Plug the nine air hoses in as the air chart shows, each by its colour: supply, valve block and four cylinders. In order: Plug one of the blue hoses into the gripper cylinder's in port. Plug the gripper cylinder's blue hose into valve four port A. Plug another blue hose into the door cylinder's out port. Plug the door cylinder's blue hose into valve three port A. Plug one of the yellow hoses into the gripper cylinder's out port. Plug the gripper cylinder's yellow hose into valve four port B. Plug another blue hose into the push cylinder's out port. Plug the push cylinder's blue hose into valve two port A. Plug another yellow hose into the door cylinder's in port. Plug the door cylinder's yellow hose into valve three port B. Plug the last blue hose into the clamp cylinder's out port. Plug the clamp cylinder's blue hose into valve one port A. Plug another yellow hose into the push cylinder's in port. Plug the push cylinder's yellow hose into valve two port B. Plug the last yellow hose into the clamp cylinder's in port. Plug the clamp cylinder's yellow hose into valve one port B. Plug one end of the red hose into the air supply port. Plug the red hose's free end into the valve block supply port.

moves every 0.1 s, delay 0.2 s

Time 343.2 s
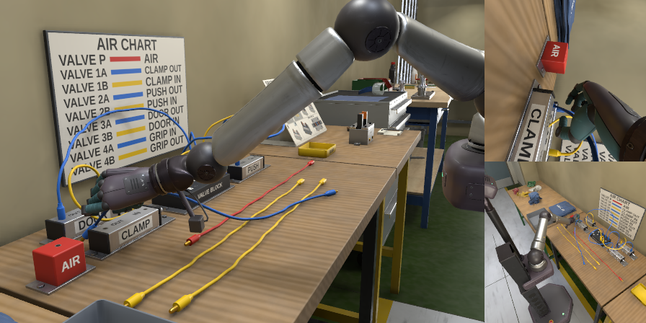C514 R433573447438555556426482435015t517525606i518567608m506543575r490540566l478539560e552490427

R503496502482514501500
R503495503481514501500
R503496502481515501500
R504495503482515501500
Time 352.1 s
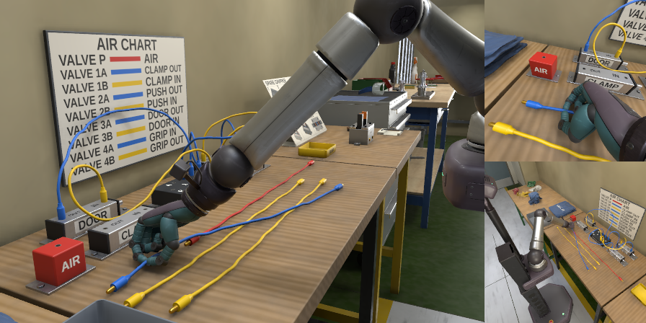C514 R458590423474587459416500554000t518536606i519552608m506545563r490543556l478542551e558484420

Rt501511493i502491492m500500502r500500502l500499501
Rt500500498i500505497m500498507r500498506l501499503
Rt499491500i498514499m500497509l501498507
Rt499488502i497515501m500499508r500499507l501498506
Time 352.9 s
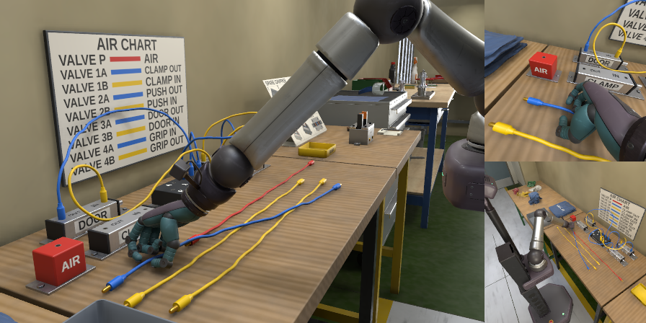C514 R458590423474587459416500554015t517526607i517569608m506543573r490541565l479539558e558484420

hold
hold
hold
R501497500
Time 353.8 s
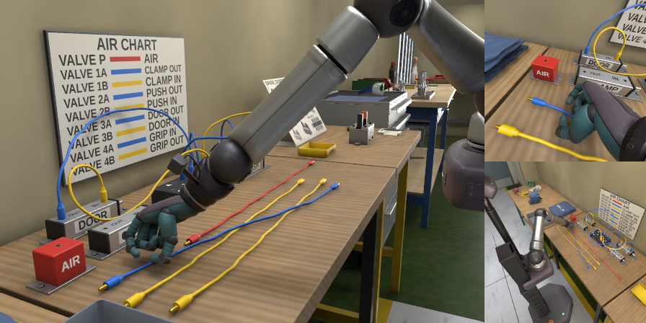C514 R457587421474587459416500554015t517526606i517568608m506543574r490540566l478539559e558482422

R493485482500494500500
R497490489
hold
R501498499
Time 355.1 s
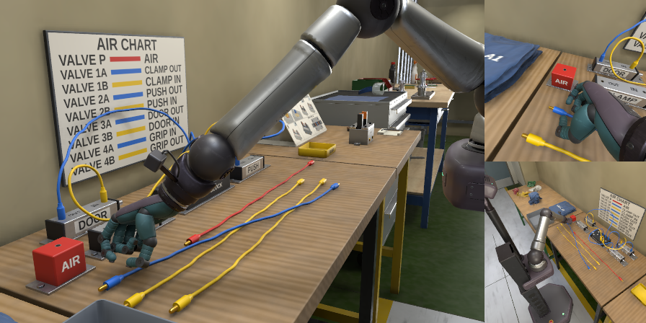C514 R450585410476587458413501550015t517526606i517568608m506543574r490540566l478539559e553483434

R500512499
R501506500
hold
hold
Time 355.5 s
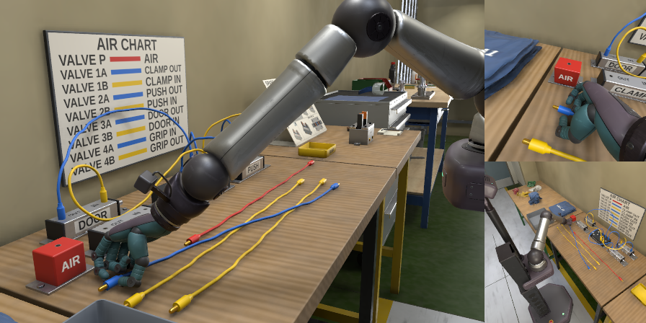C514 R447591408474587458415500552015t517526606i517568608m506543574r490540566l478539559e551489430

hold
hold
R501501500500501500500m500501501
R501502500
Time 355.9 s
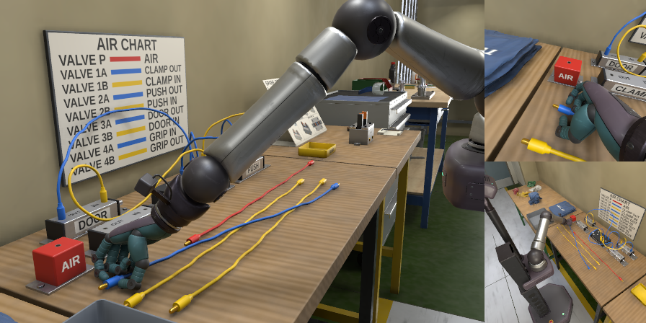C514 R447592408474587459415500552014t517526606i517568607m506543574r490540566l478539559e551490429

hold
R501501500500500499500m500500502
Rt500500501
hold
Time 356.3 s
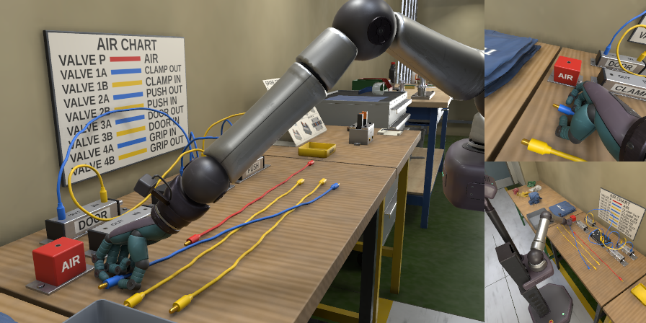C514 R447592408474587459415500553015t517526606i517568607m506544573r490540566l478539559e551490430

hold
hold
Rt500505500i500495500
Rm500500501
hold
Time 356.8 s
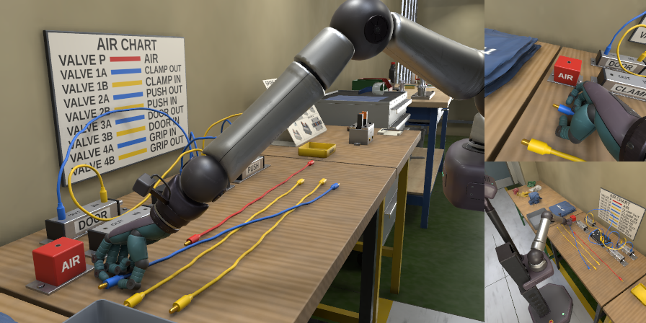C514 R447592408475588459415501553014t517526606i517568607m506543574r490540566l478539559e550490431

Ri501495500
hold
Rt500502500i501495500
Rt500503500i500495500m500500501
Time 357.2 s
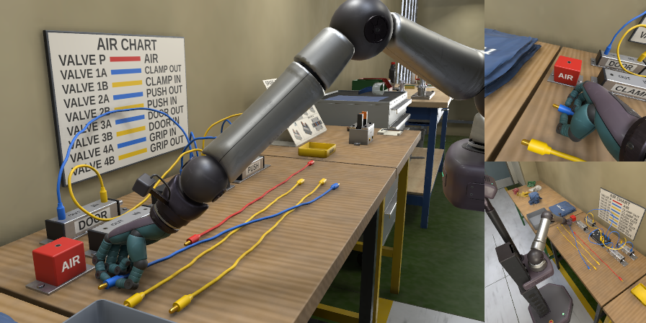C514 R447592408475588459415501553007t518531606i518562608m506543574r490540566l478539559e550490431

Rt500499500i499500500
Rt501505497i501495497m500500499r500500498l501500499
R502502500t501511494i502489493m500500497r500500497l501500497
Rt501516492i503486491m500500497
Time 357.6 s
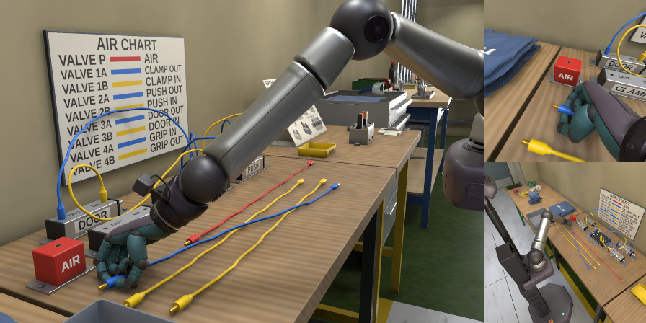C514 R447592408475588459415501553004t518532607i518559608m507543573r490540566l478539559e550490431

Rm500500497r500500497l501500497
Rt501516492i503485492m500500497r500500497
Rm500500497l501500498
R501498501m500500497r500500497l500500498
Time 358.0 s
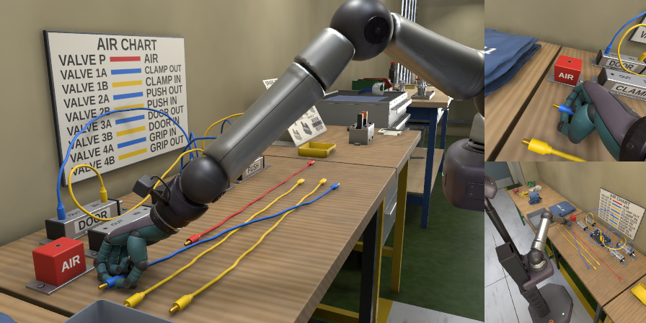C514 R447593408475588459415501553002t518534605i519557606m507543570r490540563l479539556e550490431

R501489501
R501477503501500501500m500500497r500501497l500500498e505485506
R501466507503498501500t501511495i502488494m500500497r500501497l500501498e507478510
R502463511507495502500t501506497i501492496l500501498e507476512
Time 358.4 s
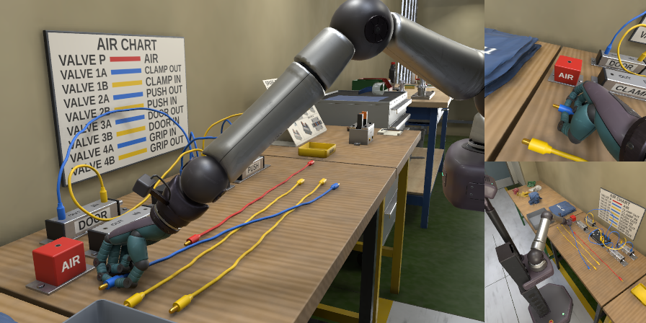C514 R447592408475588459415501553001t517534605i519558607m507544566r490540560l479539554e551490431

R501469513512492502500m500501498r500501498e506480511
R501477513516490503500l500501499e505486505
R501483512519489503500m500501499r500502499e505491499
R501485512519488503500e506493496
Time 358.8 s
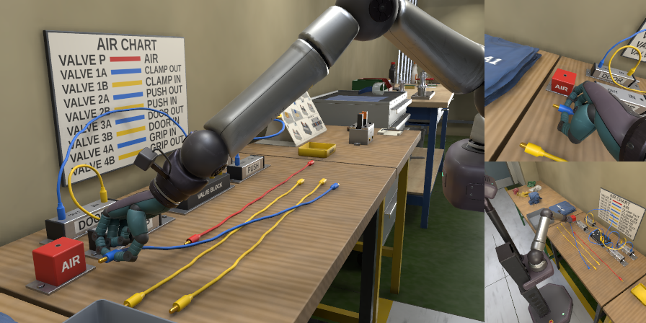C514 R447580411475590464413495549002t518534606i518558608m507544563r490541557l478540552e553482434

R501485513519488503500e506493494
R501486513519488503500e506494492
R501486513520488504500e506494490
R501487513520488504500e507496489
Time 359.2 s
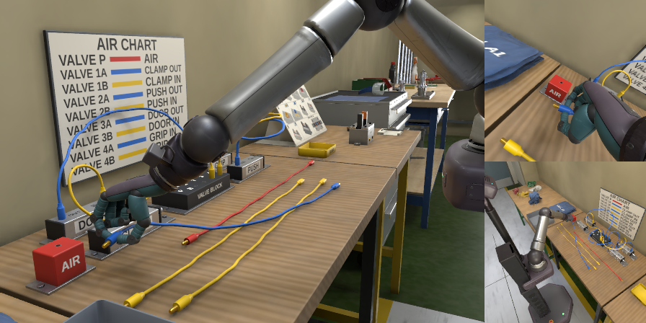C514 R447575416476595482407483533003t518534606i518558608m507545562r490543556l478541551e556478433

R501488514519488504500e507497487
R502488513519488503500e508498484
R502487514519488503500e509499480
R502487514519488503500t501506498l500501500e510501476
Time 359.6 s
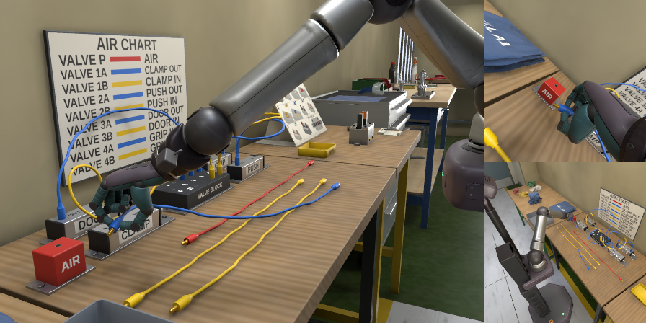C514 R447571422473596502405473514003t518534606i518558608m507545562r490543556l478541551e558476429

R502488514519488503500e509502478
R502489514520488503500e505497494
R501489514520488504500e500492511
R500489515519488504500
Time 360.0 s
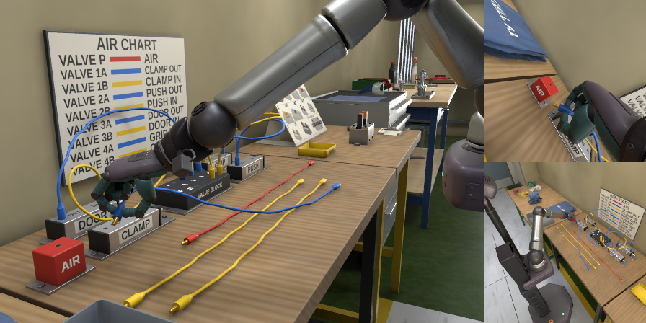C514 R447567427468593519405469493003t518533606i518558608m507545562r490543556l478542551e562476422

R499491516519488504500
R497493515519488504500
R495497515519488504500
R493500515519488503500
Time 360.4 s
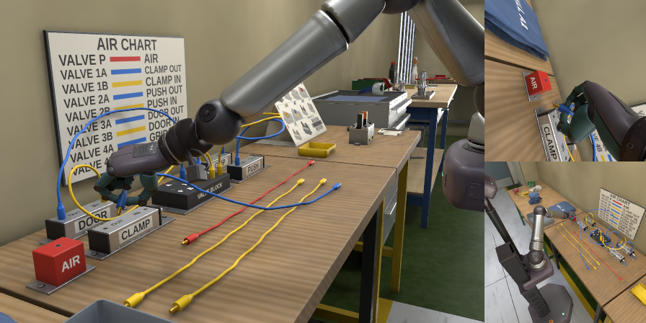C514 R446563433460585536409469472003t518533607i518558608m507545562r490543556l478542551e561472427

R491504514519488503500
R489506512519487503500
R489509509519487504500t499507496
R488510508519488504500
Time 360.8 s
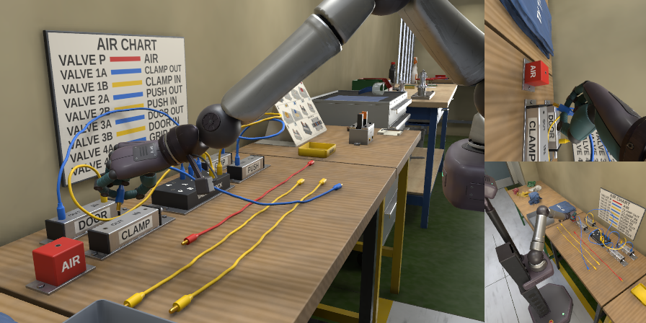C514 R443563438451573548416475452003t519533607i518558608m507545562r490543556l478542551e559473433

R488512506519488504500
R488512506519488503500
R490511506518489503500
R491510506516490503500
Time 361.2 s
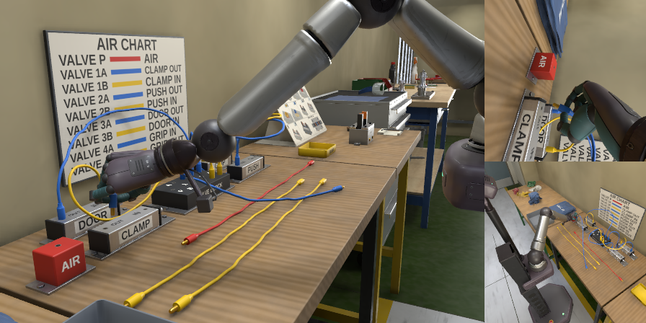C514 R438566441440558555425485435003t518533606i518558608m507545562r490543556l478542551e555478436

R493507505512492503500
R496505504508494502500
R498502502
R500500501502499500500
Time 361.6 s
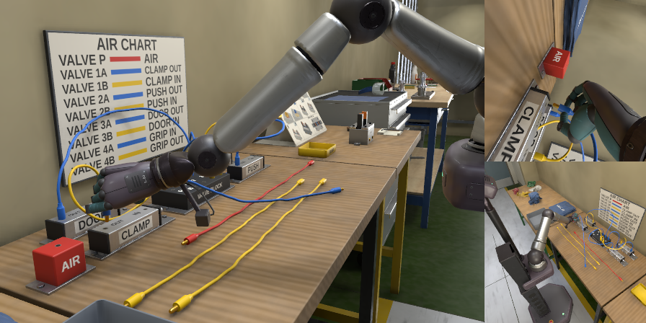C514 R434570443432545558434497425003t518533606i518558608m507545562r490543556l478542551e551484437

R501499500
hold
hold
hold
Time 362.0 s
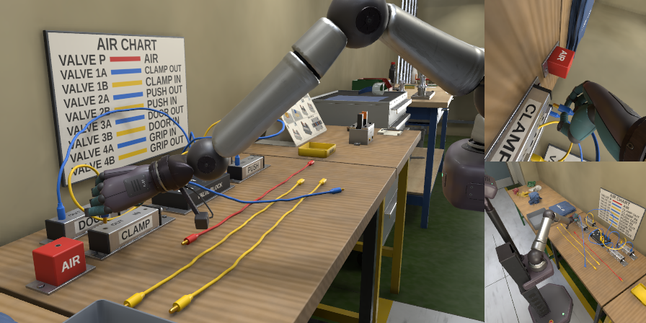C514 R433570444430542558436500423003t518533606i518558608m507545562r490543556l478542551e551485437

hold
hold
hold
hold
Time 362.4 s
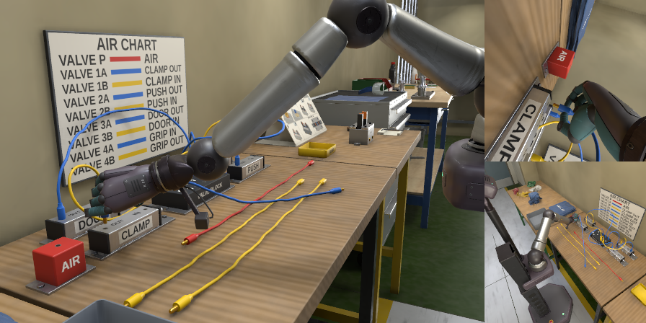C514 R433570444430542558436500423003t518533606i518558608m507545562r490543556l478542551e551485437

hold
hold
hold
hold
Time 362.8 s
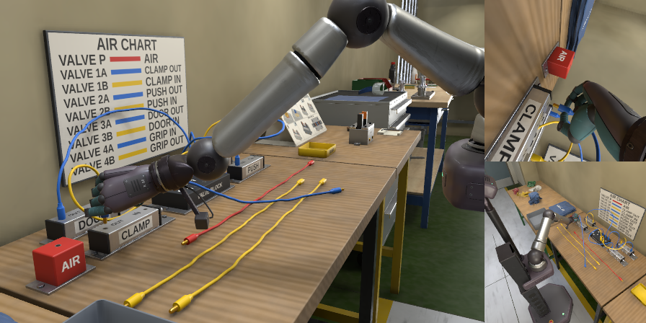C514 R433570444430542558436500423003t518533606i518558608m507545562r490543556l478542551e551485437

hold
hold
hold
hold
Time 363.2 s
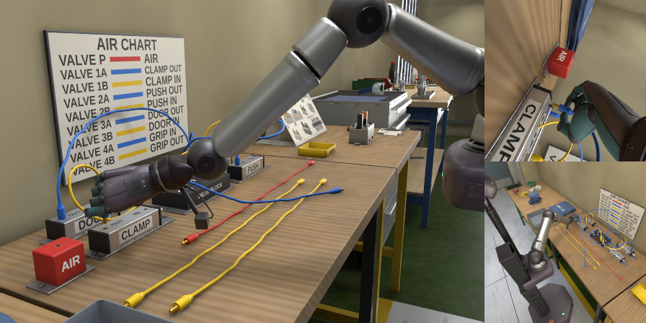C514 R433570444430542558436500423003t518533606i518558608m507545562r490543556l478542551e551485437

R501499501501500499500
R499501502503500497500
R498503502504500495500
R498504502504500495500
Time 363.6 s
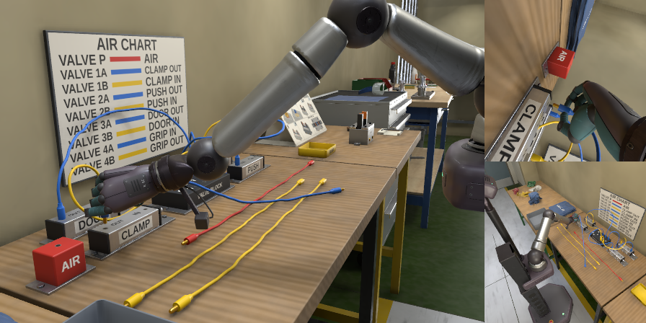C514 R433570444430542558436500423003t518533606i518558608m507545562r490543556l478542551e551485437

R500504501
R501504501
hold
R501502501
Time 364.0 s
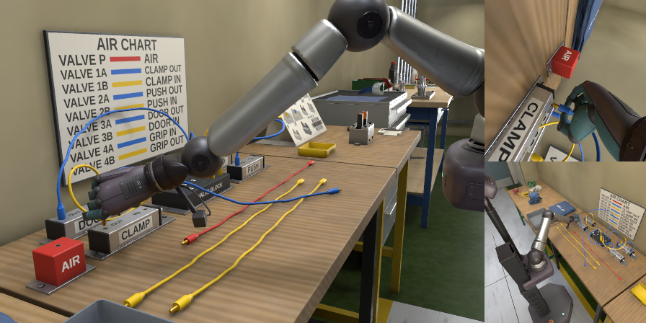C514 R432572444432543560437507423003t518533606i518558608m507545562r490543556l478542551e551487435

R501501501
R501502501
R501501500
R502502500
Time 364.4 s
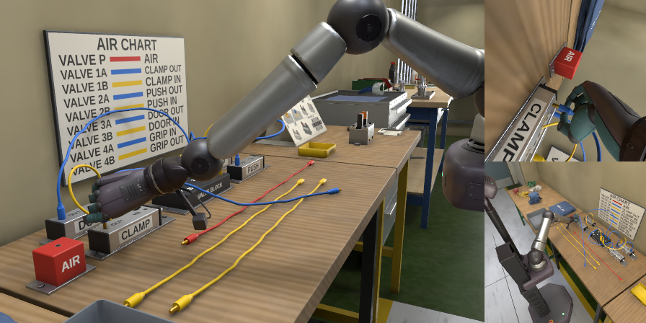C514 R432573445432543560437507423003t518533606i518558608m507545562r490543556l478542551e550488435

R501503500
R501505501
R501505501
R502506501t500508496i502490495
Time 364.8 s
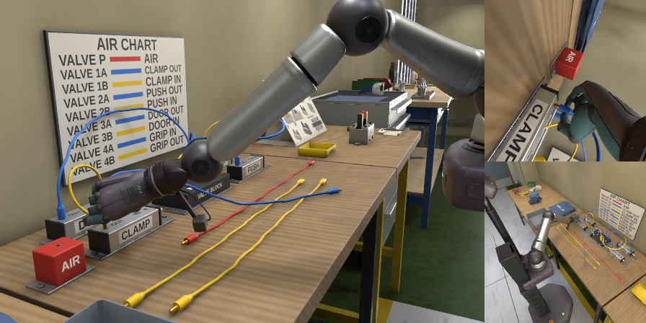C514 R432574444432543560437507423003t518533606i518558608m507545562r490543556l478542551e550489435

R501499501t501510495i503488493
R502498501t501511494i503487492
Ri500488493
hold
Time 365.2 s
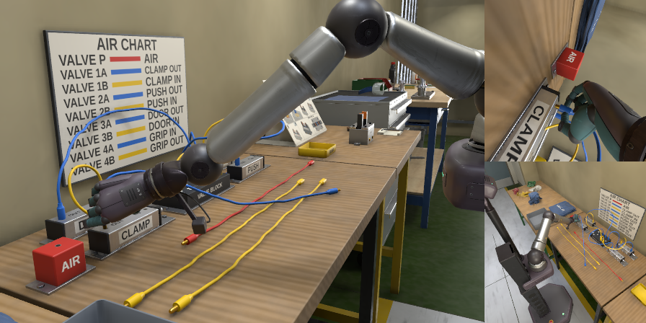C514 R431575444432543559437507423003t517534606i521558608m507545562r490543556l478542551e550489435

Rt502510495
hold
Rt501511495i496486491
Rt501512494i496485490
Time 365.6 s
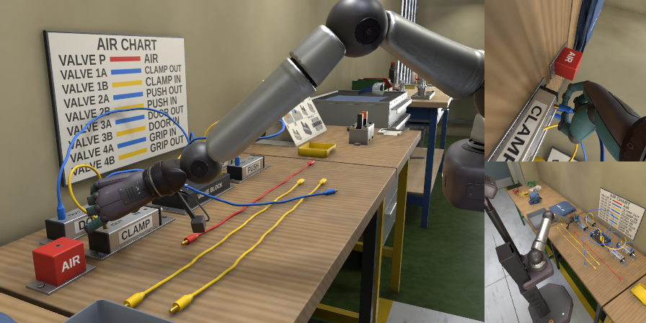C514 R431574444432543559437506423002t517535605i525558608m507545562r490543556l478542551e550489435

Rt502514493i498483488
hold
Rt503514493
Rt503512494i503485491
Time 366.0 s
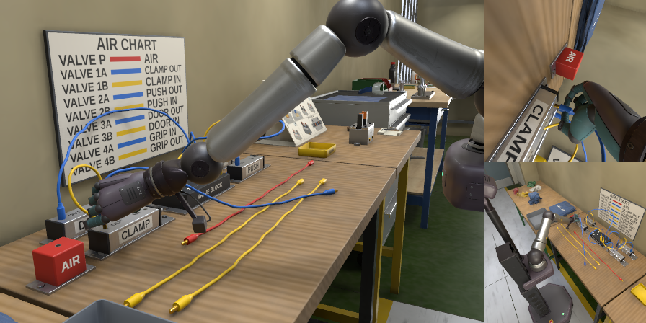C514 R432574445432543560436507423002t517535605i519558608m507545562r490543556l478542551e550489435

Rt502508497i502489494
Rt502505498i502492496
Rt502507497i502490495
Rt502509496i501489493
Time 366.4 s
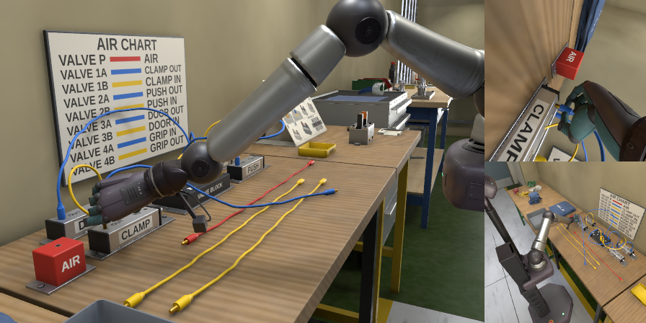C514 R432574445433543560437507423002t517534606i519558608m507545562r490543556l478542551e550489435

Rt502511495i502487492
R502498501t502513493i502485490
R502495501t502515492i503484490
R503493502t502514493i503485491
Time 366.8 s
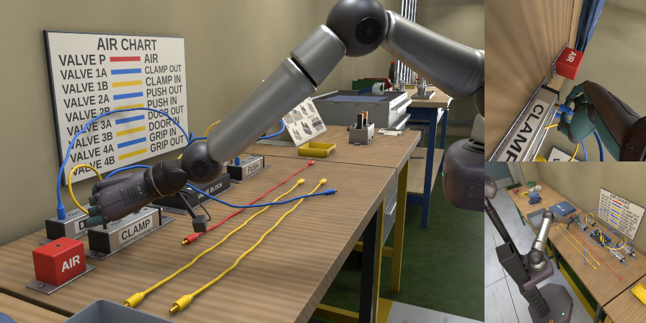C514 R432574445433543560437507423002t518534606i518558607m507545562r490543556l478542551e550489435

R503491503t502511496i502488493
R503492503t502507497i501490494
R503494502t501505498i500492496
hold
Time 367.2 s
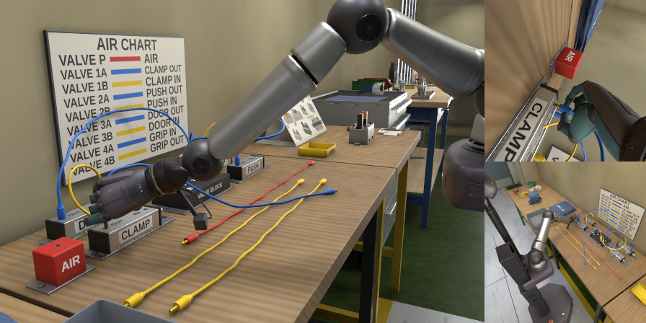C514 R432573445432543560437507423002t518534606i520558608m507545562r490543556l478542551e550487435

hold
R501499500
hold
hold
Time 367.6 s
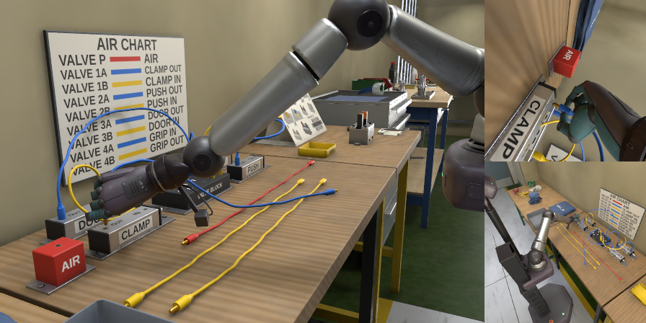C514 R433572445432543560437507423003t518533607i519558608m507545562r490543556l478542551e551486436

R501499500501500500500
R501499498503500500500
R500500497504500500500
R500501497
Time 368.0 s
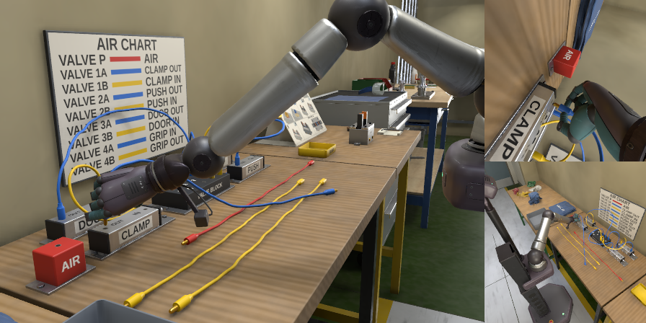C514 R432572445432543560437507423003t518533607i519558608m507545562r490543556l478542551e551486435

R501502499
R501502500
R501502500
R501502500
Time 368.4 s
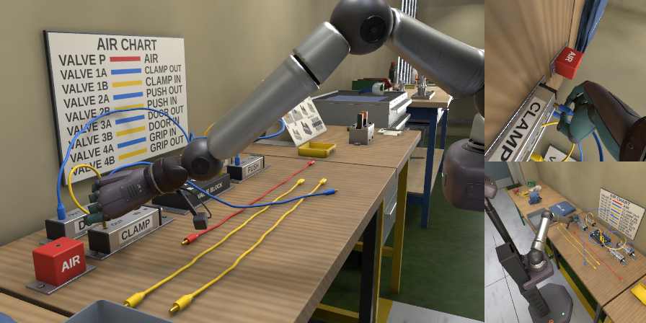C514 R432573444433541561437510423003t518533607i519558608m507545562r490543556l478542551e551488432

hold
R502501501
R502502501
R501504501
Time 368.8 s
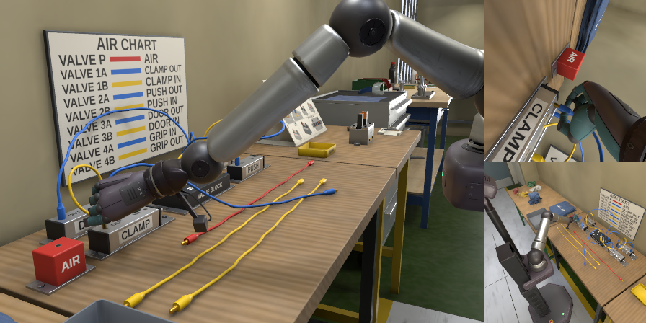C514 R432574444433541561437510423003t518533607i519558608m507545562r490543556l478542551e551489432

R501505500
R501506500t501507497i502491495
R501506500t501509496i502490494
R501498501t502511495i502488493
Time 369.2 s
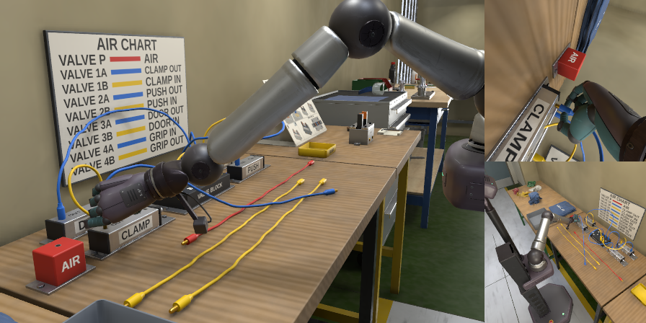C514 R432575444432541561437510423003t518533606i519558608m507545562r490543556l478542551e550490432

R502497501
hold
hold
hold
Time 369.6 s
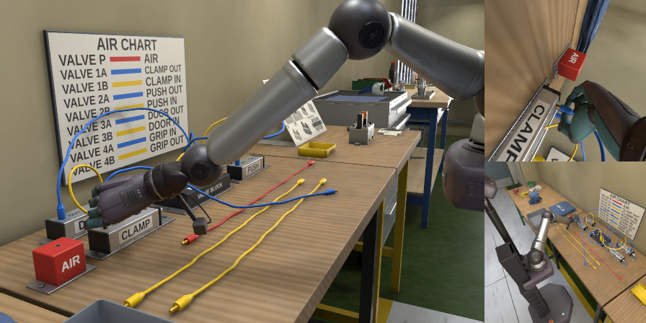C514 R432575444433541561437510423003t517533606i518557607m507545562r490543556l478542551e550490432

hold
R503503501t502509496i502490495
R504506502t502511494i503488493
R504509503
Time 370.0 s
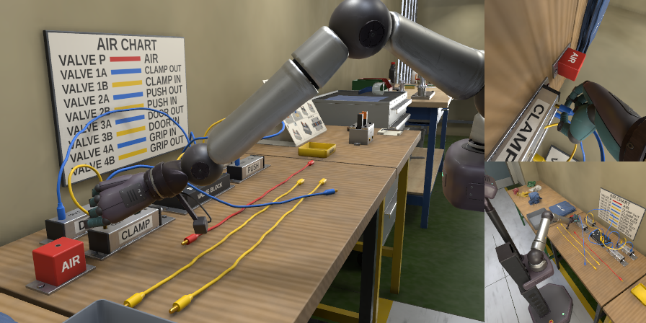C514 R432575444433541561437510423003t518533606i519558607m507545562r490543556l478542551e550490432

R504511504t502514493i503485491
R504514504501500499500t503517491i504483489
R504514504t503519489i504481487
R505516505t504521487i505479484
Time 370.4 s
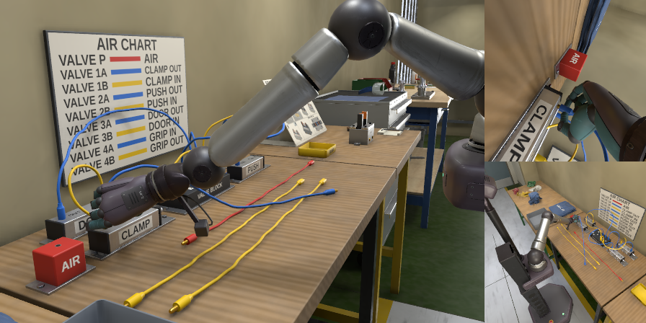C514 R432576444432541561437509423002t517534606i518558607m507545562r490543556l478542551e550491432

R505517505t505523486i506477482
R506518505t505524484i506476482
Rt505524485
R505510503
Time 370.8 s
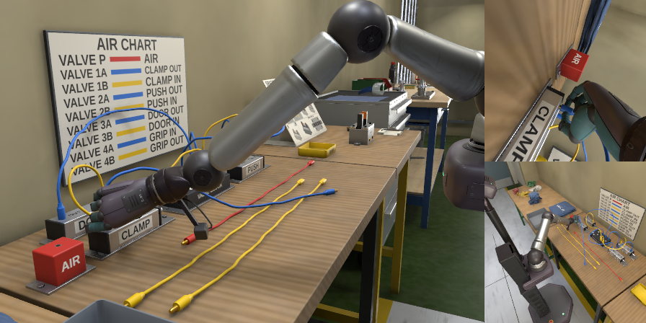C514 R432577444432540561437509423001t516535604i518558607m507545562r490543556l478542551e549492432

R504506502
R503503501
R503500500
hold
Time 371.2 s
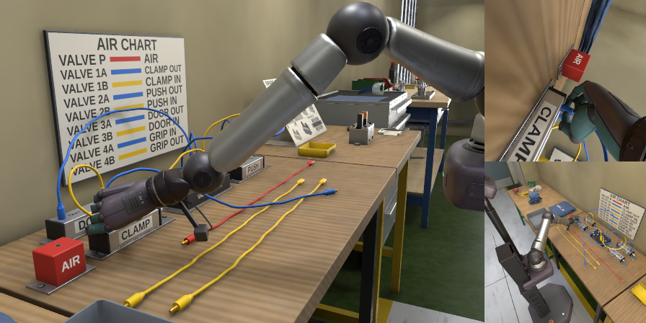C514 R432578445432541561437509423001t516536605i518558607m507545562r490543556l478542551e549492432

R503500501
hold
hold
R503498501
R503497501
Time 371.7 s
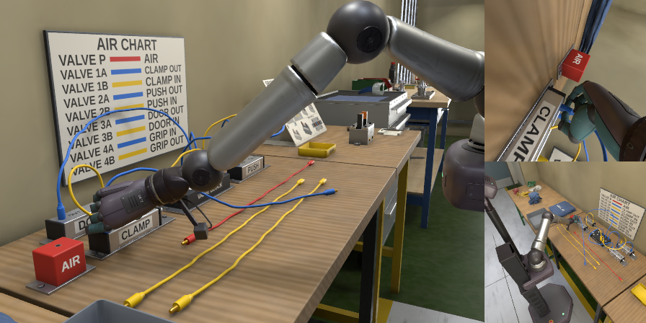C514 R432577445432541561437510423001t517535605i518558607m507545562r490543556l478542551e550492432

R503496501
hold
hold
R502496500
R502495500
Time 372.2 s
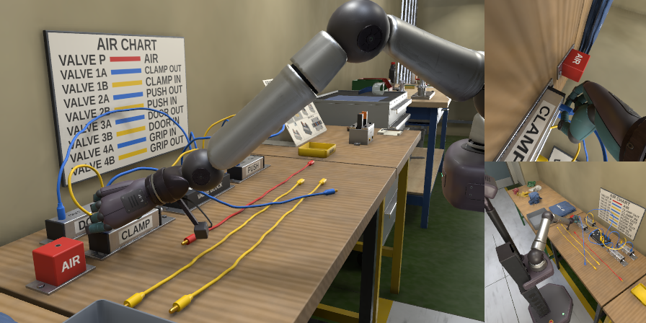C514 R432577445433541561437511423001t518535605i518558608m507545562r490543556l478542551e550491432

hold
hold
R502495500
R502494500
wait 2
R502498500t502523483
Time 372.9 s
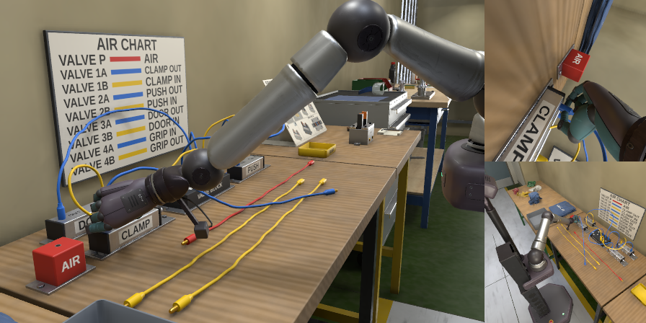C514 R432577445433541562437511423001t519536605i518558608m507545562r490543556l478542551e550491432

hold
hold
hold
R501499500
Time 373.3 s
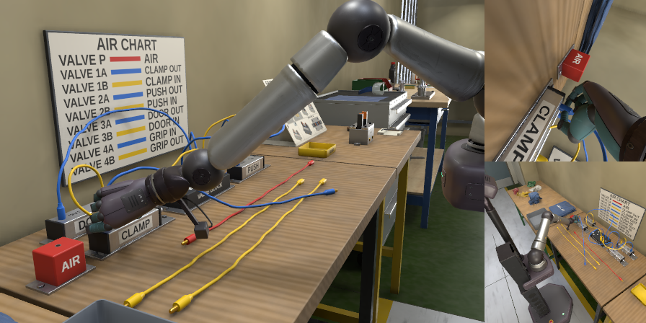C514 R432577445433541562437511423001t519536605i518558608m507545562r490543556l478542551e550491431

hold
hold
hold
Rt501517490i504481488
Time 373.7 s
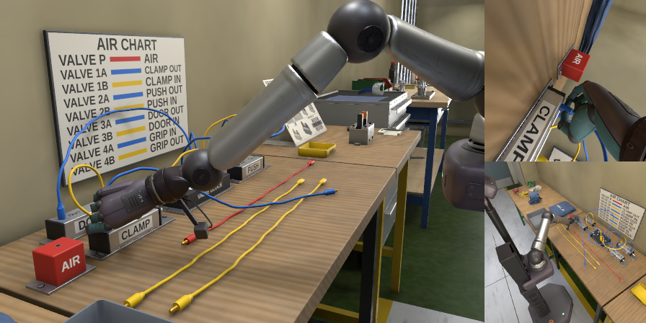C514 R432577445433541561437511423001t518536605i518558608m507545562r490543556l478542551e550491432

Rt500505497i501494497
Rt500499500i500501500
Rt500497500i499502500
Rt500495500i499505499m500500501
Rt500490501i499508499m500499505r500499502l500500503
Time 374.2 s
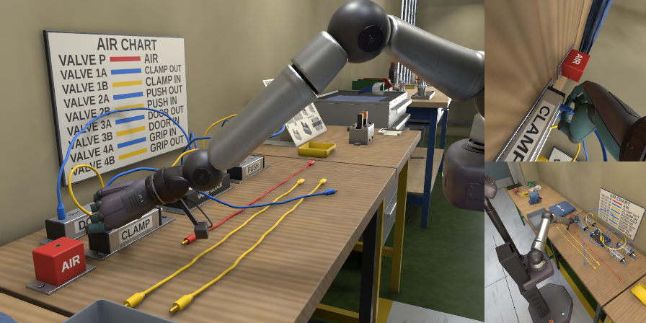C514 R432577445433541561437511423003t518535605i518560608m507545562r490543556l478542551e550491432

Rm500498507r500498506l501498505
Rt500497501i500503500m500498508r500499504l501497506
Rt499501500m500500506r500497504l500499503
Rm500501504r500498504l500500502
